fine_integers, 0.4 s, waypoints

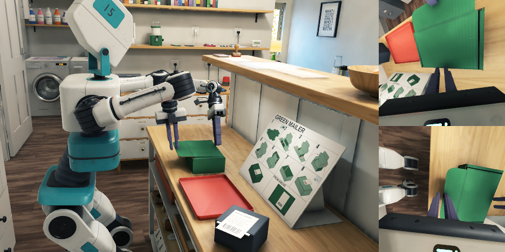R 374 19 887, 13 0 -99, 99 -2 13, 14. L 575 17 896, -2 -47 -88, 1 88 -47, 14. Base. Camera 132 -1316 1400, 22 93 -29, 98 -22 3
37427,1930,88664,21745,21390,1365,1409,57549,1695,89553,-277,-30353,7583,1425,0,0,0

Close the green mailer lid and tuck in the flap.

37403,1935,88595,21742,21385,1377,1426,57758,1702,89453,-271,-30413,7586,1425,1,-2,-1
